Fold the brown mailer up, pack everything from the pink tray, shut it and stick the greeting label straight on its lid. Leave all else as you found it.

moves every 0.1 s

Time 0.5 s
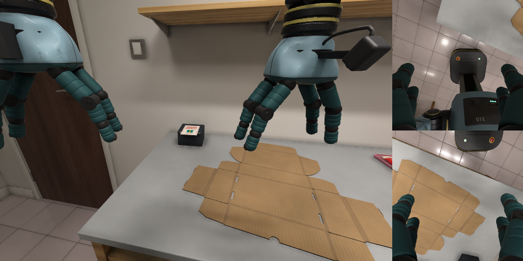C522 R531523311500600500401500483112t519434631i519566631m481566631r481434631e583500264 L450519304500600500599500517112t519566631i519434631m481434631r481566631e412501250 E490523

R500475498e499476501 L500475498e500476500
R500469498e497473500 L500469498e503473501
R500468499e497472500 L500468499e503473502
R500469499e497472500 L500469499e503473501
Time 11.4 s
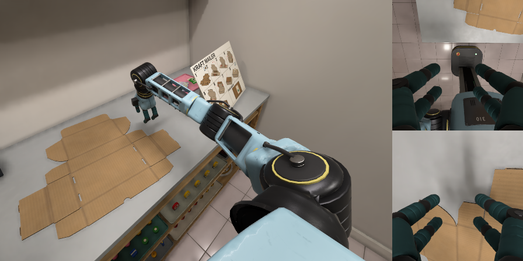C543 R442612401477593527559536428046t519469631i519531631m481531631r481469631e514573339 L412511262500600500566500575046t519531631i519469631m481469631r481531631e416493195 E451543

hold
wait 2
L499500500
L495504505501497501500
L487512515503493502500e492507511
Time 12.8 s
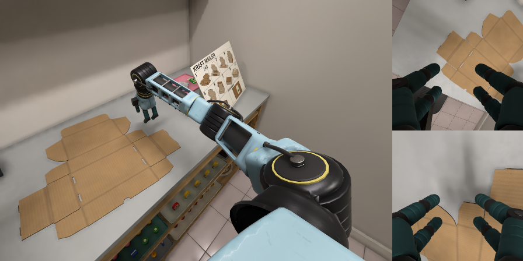C543 R442612401477593528559536428046t519469631i519531631m481531631r481469631e514573339 L381545300481595524516479596046t519531631i519469631m481469631r481531631e400517214 E451543

L444593561529465502500e479579524
L450594551529467501500e485581518
L457593540529469500500e491581511
L464590528527472499500e498579505
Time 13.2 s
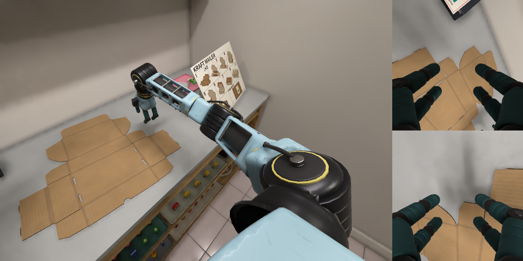C543 R442612401477593528559536428046t519469631i519531631m481531631r481469631e514573339 L363576319468585542480451584046t519531631i519469631m481469631r481531631e394543221 E451543

L472583518524476499500e502570502
L480574510521480499500e505561498
L486562504517484499500e507550497
L492548500513489499500e507539496
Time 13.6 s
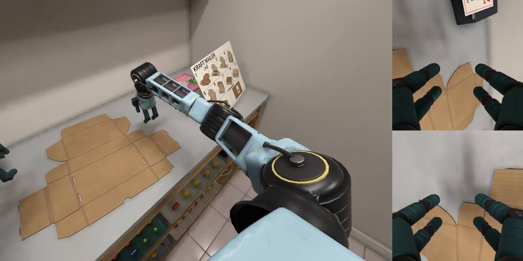C543 R442612401477593527559536428046t519469631i519531631m481531631r481469631e514573339 L355601325458574552459433562046t519531631i519469631m481469631r481531631e395563221 E451543

L495532498508493499500e507527497
L498518497e504514499
L499507498502498500500e503506501
hold
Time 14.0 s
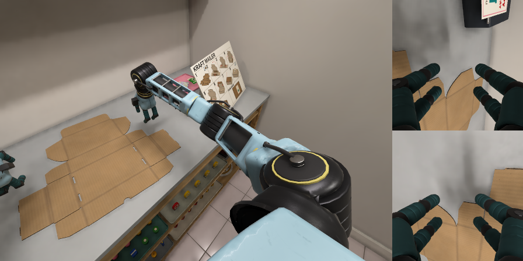C543 R442612401477593527559536428046t519469631i519531631m481531631r481469631e514573339 L353610325455571554455430555046t519531631i519469631m481469631r481531631e397570220 E451543

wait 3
L501499498
hold
hold
L501499499
hold
hold
L501499498
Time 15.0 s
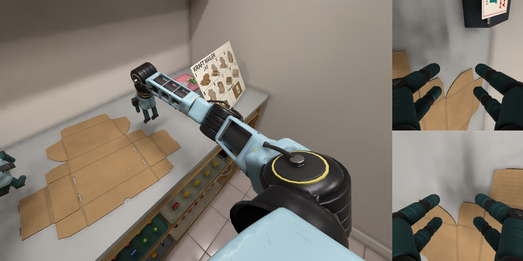C543 R442612401477593527559536428046t519469631i519531631m481531631r481469631e514573339 L353610325455571554455429555046t519531631i519469631m481469631r481531631e397570220 E451543

hold
E505501
E525506
E556513
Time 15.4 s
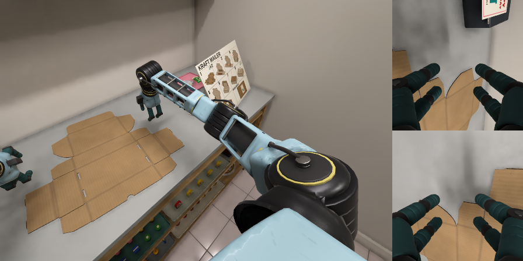C543 R451612404479593529556536425046t519469631i519531631m481531631r481469631e520573338 L358609332458571557458429557046t519531631i519469631m481469631r481531631e396570225 E454544

E591521
E617528
E630531
E626530
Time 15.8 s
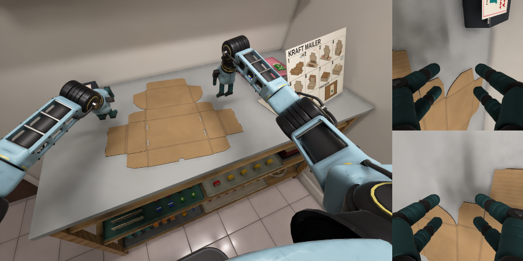C550 R536610407494593535514536408046t519469631i519531631m481531631r481469631e567570317 L422607386489571570489429570046t519531631i519469631m481469631r481531631e405568274 E482550

E606525
E573517
hold
hold
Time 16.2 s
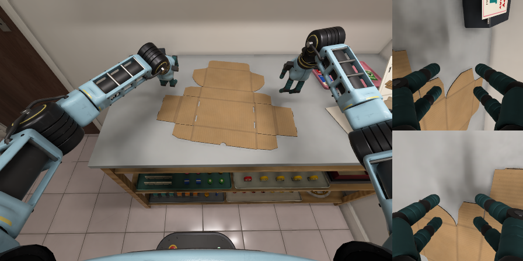C554 R588608387506593535485536408046t519469631i519531631m481531631r481469631e590569292 L473606403511571570511429570046t519531631i519469631m481469631r481531631e423567301 E500555

hold
hold
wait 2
R499501499 L500501499
R501513499502500500500 L503513500502500499500
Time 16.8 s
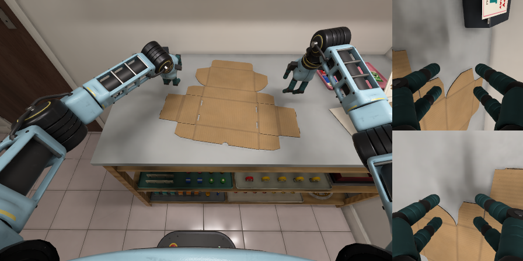C554 R590609387506593535484536408046t519469631i519531631m481531631r481469631e590569291 L474606404512571570512429570046t519531631i519469631m481469631r481531631e423567302 E501555

R502527500503500499500 L506527501503501499500
R504537500504501499500 L508538502504501499500
R504539500504501499500 L508540502504501499500
R503531499 L506532500
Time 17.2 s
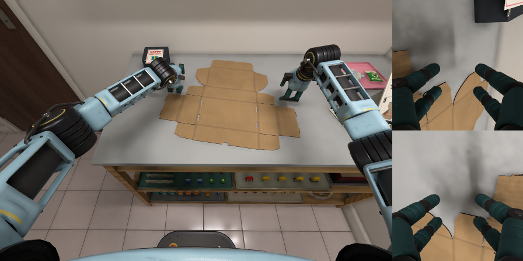C554 R591621387507592539484539409046t519469631i519531631m481531631r481469631e590573289 L477618405513568572512427567046t519531631i519469631m481469631r481531631e427571301 E501555

R501521498502500500500 L503521498502500499500
R499512497 L501512497
R498509497 L499509497
R498506498 L499506497
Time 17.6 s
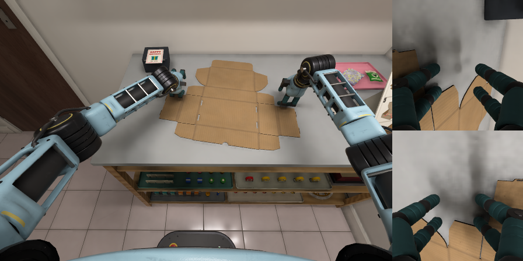C554 R591625387507591540484541410046t519469631i519531631m481531631r481469631e590576288 L478623405513567573511426566046t519531631i519469631m481469631r481531631e429574301 E501555

hold
R499502499i500501500 Li500499500m500499500
Li500498500
Ri500502500m500502500 Li500497500
Li500496500m500497500
R497501498i500503500m500503500 L502500498m500496500
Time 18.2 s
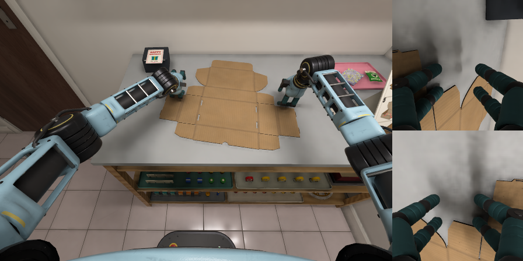C554 R591626387507592540484540410044t519469631i519529631m481530631r481469631e590576288 L478624405513567573511426566044t519531631i519471631m481471631r481531631e429574301 E501555

R492499495 L505498494i500495501
R490498491i500504501 L506497487498500500500m500495501
R492498485499499500500m500504501e506509491 L502498479495499501500i500495501
R495499481498498500500 L499499473493498501500
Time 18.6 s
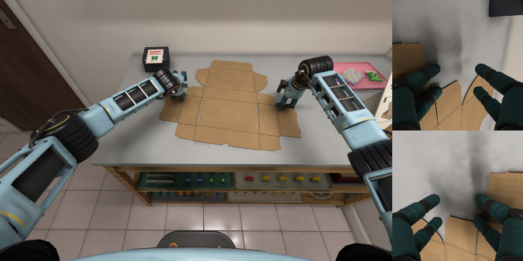C554 R589625384507592539485540410046t519469631i519531631m481531631r481469631e592577286 L479623400512569571511428568046t519531631i519469631m481469631r481531631e427574300 E501555

R497500478498497500500 L497500470491497502500i500496500
R497500478497497501500 L497501469490497502500m500496500
R497501478497497501500m500502500 L497502469489497501500
R497501478497497501500 L497502469489497501500m500498500
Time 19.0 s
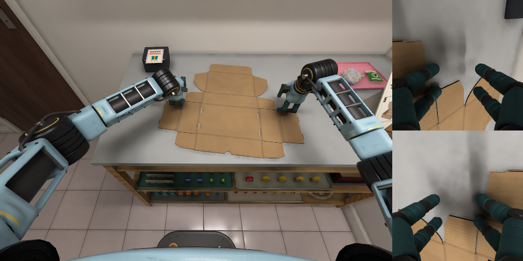C554 R588625377505593537487538408047t519469631i519532631m481531631r481469631e596580281 L478623390509577564510436576047t519531631i519468631m481469631r481531631e422575299 E501555

R497501478497497500500 L496502469489497501500i500498500
R497501478497497500500 L497502469490498501500
R497500478497497500500 L496502469490498501500
R497500478497497501500 L497502469489497501500
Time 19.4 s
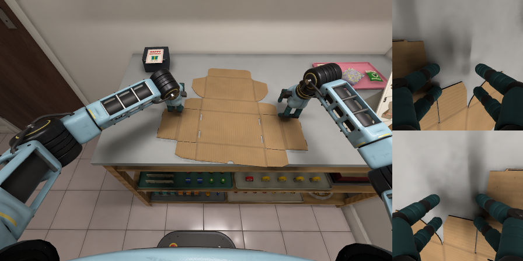C554 R587625371504594535490535407047t519469631i519532631m481531631r481469631e600580277 L477624381507582556509443582046t519531631i519469631m481469631r481531631e418575298 E501555

R497501478497497501500 L497502469489497501500
R497501479497497500500i500501500 L497502470489497501500
R497501478497498500500 L497502470490498501500
R497501478497498500500 L497502470490497501500
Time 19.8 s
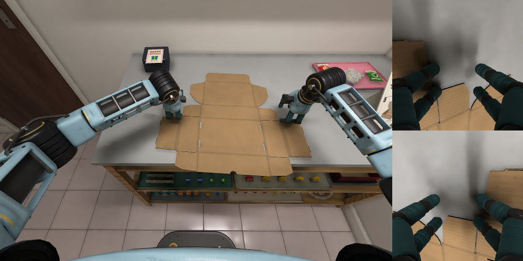C554 R586626363503595532493532405046t519469631i519531631m481531631r481469631e603580272 L476624370504589545506455589046t519531631i519469631m481469631r481531631e415576297 E501555

R497500478497497501500 L497502469490497501500i500498501
R497500479497497501500 L497502470489497501500
R496500479497497500500i500501500 L497502470489497500500
R496501479497497500500 L497502470489497500500
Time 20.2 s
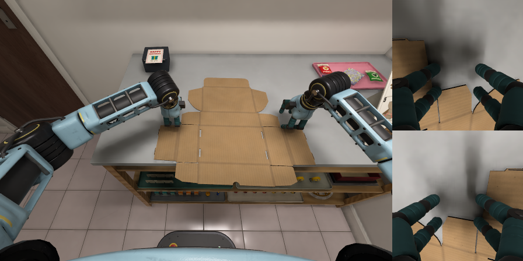C554 R585626356501596529496529404046t519469631i519532631m481531631r481469631e607580268 L475625360501594534503466594046t519531631i519469631m481469631r481531631e413576296 E501555

R496501479497497500500 L497503469490498500500
R497500482 L498502474492498500500
R497500488
L499501493497499500500i500497500
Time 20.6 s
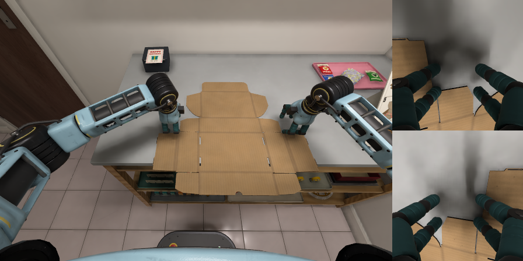C554 R584626351501596527499527404046t519469631i519531631m481531631r481469631e609579264 L475626353501596527502473596046t519531631i519469631m481468631r481531631e411577294 E501555

R499500498499500500500
Ri500500499
Ri500499500
R499498500t500494500i500506500m500509500r500494500 L499498499t500502500i500495501m500496501r500502500
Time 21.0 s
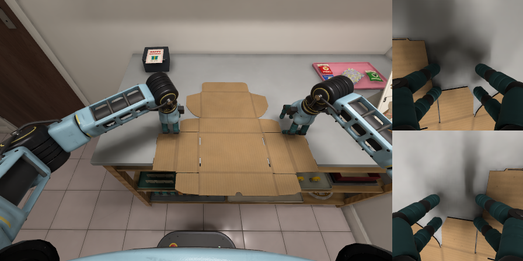C554 R584626350501597526499526403046t519469631i519531631m481531631r481469631e609579264 L475626352500597526501474597046t519531631i519469631m481469631r481531631e411577294 E501555

R501487503t500483500i500517500m500522499r500483500 L497487502i500494501
R500477504i500516500m500525499 L494475506500498498500i500494500m500496500
R486477493499500500500m500518499 L495474510495491489500i500499500m500499500
R468486480497500500500m500504500 L497482511490482479500i500502499m500501499
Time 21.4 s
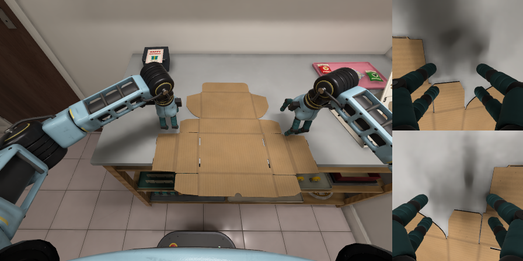C554 R582620350500597525499525403078t519452631i519547631m481554630r481453631e609578265 L473619354505597523494477597053t519533631i519464632m481465632r481533631e410575295 E501555

R454495469496500500500m500496500 L500489511486475471500
R448499465495500500500e491512501 L501493511485472468500m500502500
R446500464495500500500m500496500 L501494511485471467500i500501500m500501500
R446500464495500501500 L501494511485471467500i500501500
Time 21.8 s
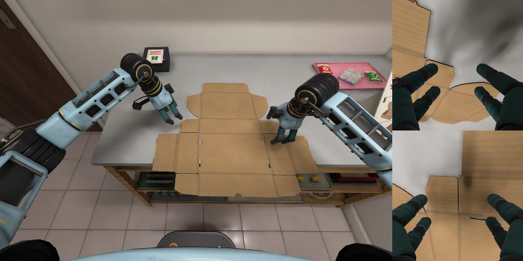C554 R566620339501598521499521402079t519452631i519548631m481549631r481452631e608581265 L475617358535593512460503591051t519533631i519466631m481467631r481533631e409578293 E501555

R446501464495500501500 L501495511485471467500
R446501463494500501500 L501496511485471467500
R446501463494500500500e483510516 L502500511484471467500
R447501464494500500500e484504519 L502505511484471467500
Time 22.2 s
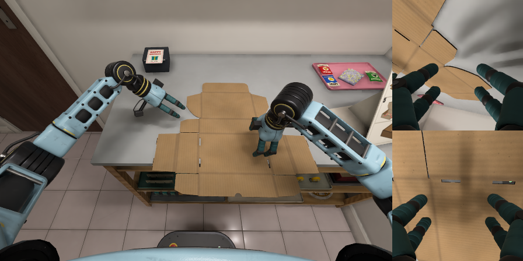C554 R548620327501599515498515401079t519452631i519548631m481549631r481452631e603585268 L476616362564576513440538570050t519533631i519467631m481467631r481533631e407583288 E501555

R453508469493500500500e484501520 L502509510485471467500
R461514476492500501500e485501518 L503510510485471467500
R474516485e490499513 L503510509485471468500
R487514493e496498507 L504511509485471468500
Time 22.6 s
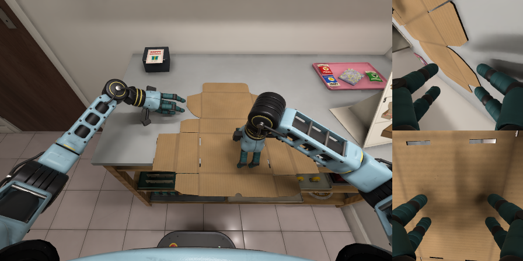C554 R536624320501600508498508400079t519452631i519548631m481549631r481452631e598585274 L478618366580555524441568543050t519533631i519467631m481467631r481533631e408592280 E501555

R496511497e500498502 L504511509485471467500
R500509499 L505510508486472469500
R501505499503500500500 L503507505490480478500
R500502498507500500500
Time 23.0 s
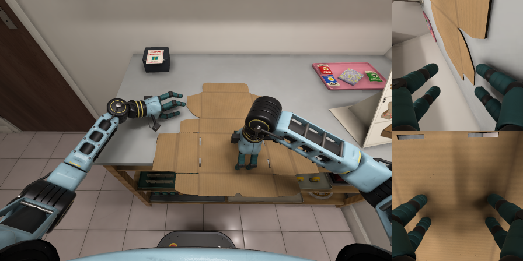C554 R535627320500600509498509400079t519452631i519548631m481549631r481452631e598585275 L479620370584531544460591512049t519531631i519467631m481467631r481533631e411600273 E501555

R500500497510500500500 L502506499498496495500
R500500497511500500500 Lt500502500
L504506498500500498500t500503500
Rm500500501 Lt500504500
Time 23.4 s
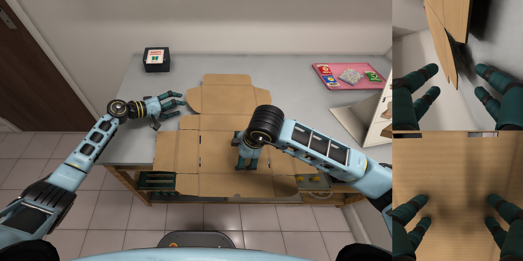C554 R535626320501598519498519402079t519452631i519547631m481548631r481452631e601585273 L478620371584530545461592510048t519531631i519467631m481467631r481533631e411601273 E501555

R500501500502500500500i500501501m500500501 Lt500505499
Ri500502501
Lt500505499
hold
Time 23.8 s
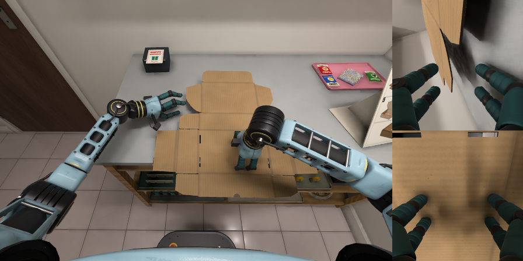C554 R535626320501598519498519402079t519452631i519548632m481548631r481452631e601585273 L478620371584531545461592510048t519531631i519467631m481467631r481533631e411600273 E501555

Lt500506500
L511506497502505497500t500489500i500512500m500512500r500488500
L525506497504512495500
Ri500502499 L539505498505519492500t500488500i500512500m500512500r500488500
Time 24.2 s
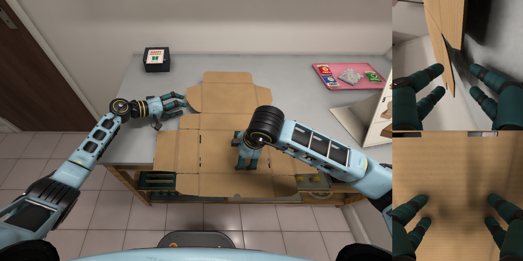C554 R535626320501598519498519402080t519452631i519548632m481548631r481452631e601585273 L482620371587529539464592514029t519521631i519476631m481476631r481524631e413600275 E501555

L546503499505522492500i500505500m500506500r500494500
L549502499504523493500t500498500i500505500m500505500r500494500
Ri500499500m500499500 L549502498503521496500t500499500i500503499m500504499r500496499
Ri500499500 L541502498502516498500t500494498i500511496m500511496r500489496
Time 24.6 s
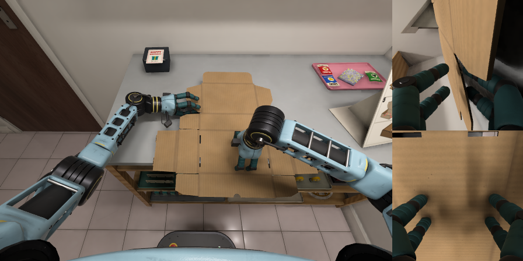C554 R535626319500598519498519402081t519452631i519549631m481548631r481452631e601585273 L497620370596522517474593524017t519514630i519481631m481482631r481517631e426595286 E501555

L527502498502510499500t500502501i500503500m500502500r500498500
Rm500499500 Lt500505501
Lt500507502
Lt500506501
Lr500501500
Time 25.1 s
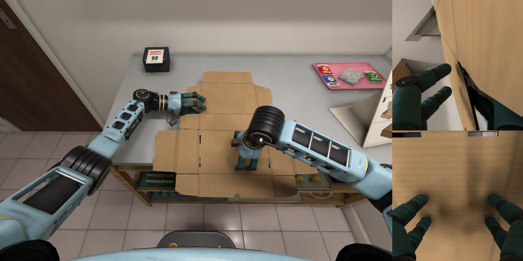C554 R535626319500598519498519402080t519452631i519548631m481548631r481452631e601585272 L502620370597522512475593526016t519516631i519484631m481484631r481516631e432592291 E501555

R501501500500500500500 L502502497t500497500i500505500m500505500r500495500
R500503500497500500500 L501500496506502499500t500495500
R500504501494500500500m500499500 L501497494511504498500t500495500i500505500m500505500r500495500
R500505501491500500500 L500494492514506498500t500495500i500505500m500505500r500500499
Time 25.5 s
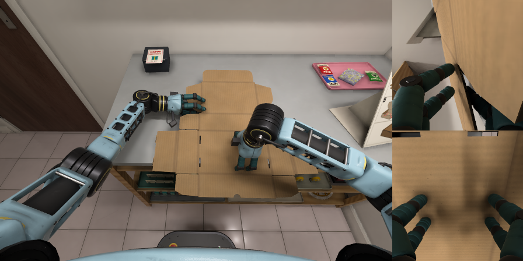C554 R535627319500599515498515401080t519452631i519548631m481548631r481452631e600585272 L502620369597521511477592533007t519511631i519489631m481488631r481513632e431592290 E501555

R500506500490500500500 L500491492515506498500t500495500i500505500m500505500r500500499
R499507500489501500500 L499491492516506498500t500495500i500505500m500505500
R499508500489501500500 L499490492517506497500t500499499i500505500m500505500
R499507499491501500500i500500501 L499486487523507494500t500492497i500507497m500507497r500491497
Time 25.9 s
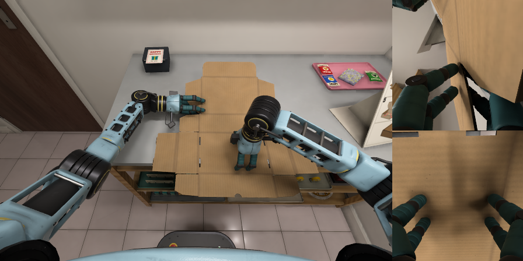C554 R535628319500600504498504400081t519451631i519548631m481548631r481451631e598585275 L501617366598516508482584551001t519511632i519494631m481494631r481515631e431593289 E501555

Rt500501501 L500480483530508491500t500482491i500520488m500520488r500477489
L499477478536510489500t500473484i500530477m500530477r500466479
Rt500502501 L499478474538511489500t500472482i500532474m500531475r500466477
R500506499499500500500 L499480470540509492500r500467478
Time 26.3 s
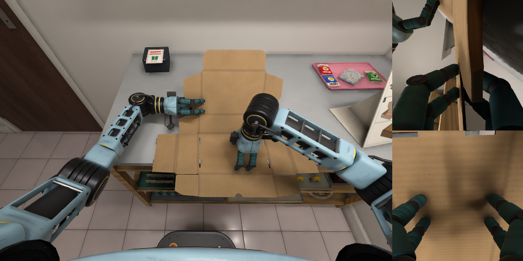C554 R535628319500600501497501400081t519451631i519548631m481548631r481452631e597585276 L501610359600503501497558582000t519508631i519496630m481498629r481510630e430596285 E501555

R502503499m500501500r500501501 L499481466542506495500t500474483m500530476
R509491498 L499485463544503497500e490521470
R520478496e517483496 L499488462542502498500e492520468
R538474494t500501500e531472488 L499494469533502499500e495515475
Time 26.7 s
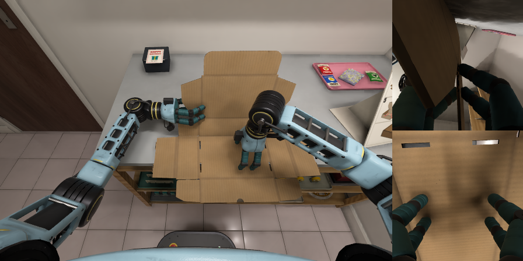C554 R539624318500600501498501400079t519453632i519548632m481548631r481452632e599584275 L501605347600500498502512599000t519507630i519494630m481498629r481510630e426603275 E501555

R553479493t500499500e540467476 L500498478523501499500e496509484
R563486492i500500499r500500499 L500501485515501499500e498505490
R567489493499502500500 L500502489512501500500t500476485e499504493
R565487494498513503500 L499502490511501500500e499503493
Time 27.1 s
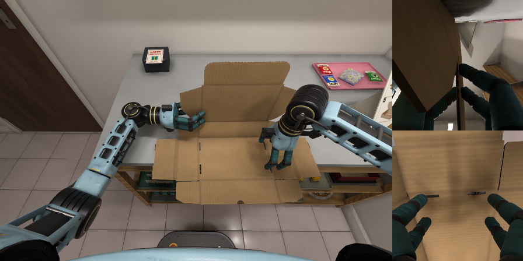C554 R559619316499600500496500400080t519452632i519548631m481548631r481453631e612572265 L501605342600500498502493600000t519507630i519494630m481498629r481510630e424606270 E501555

R562484496497527506500r500499500 L499502490510500500500
R559481498496540509500 L499502490510500500500
R558480499495548510500 L499503489512500500500
R557480499494552511500 L499506482521501500500
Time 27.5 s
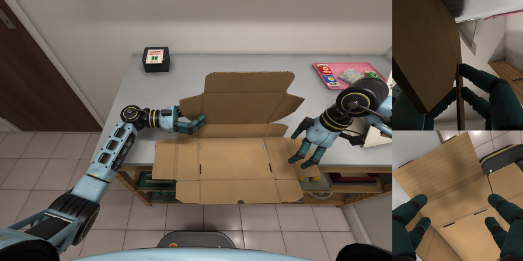C554 R579613316488599498453493412080t518452632i519548631m481548631r481452631e621558251 L501605339600500498502480598000t519507630i519494630m481498629r481510630e423607267 E501555

R554481499495550511500 L498510474530501500500
R538485500497536508500 L498514470536502500500
R520491500 L498519471537504502500
R506497501 L497523476535507505500
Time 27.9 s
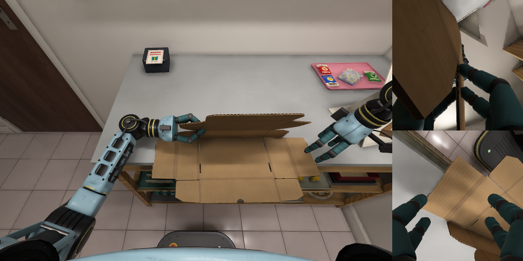C554 R591609317479598501424485437080t519452631i519548631m481548631r481452631e623546244 L501608330600501495505443582000t519507630i519495630m481498629r481510630e422610261 E501555

L497526481533510509500r500466477
R499501502499500500500 L497528485531512513500
L499523486529512513500e494497504
L499515489521509510500
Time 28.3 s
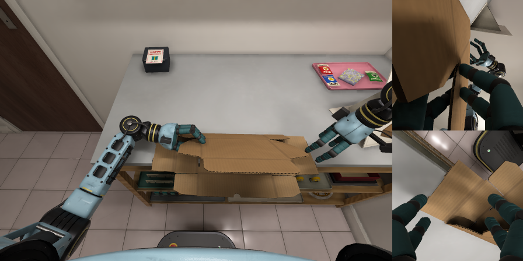C554 R591609316479598500424484438080t518452631i519548631m481548631r481452631e624546243 L500615323598516486521419554000t519508630i519495630m481496629r481509629e419610259 E501555

L499509494508504505500
L499498507486496497500i500532475m500532474r500469478
L500488519466489491500
L501481532451486489500
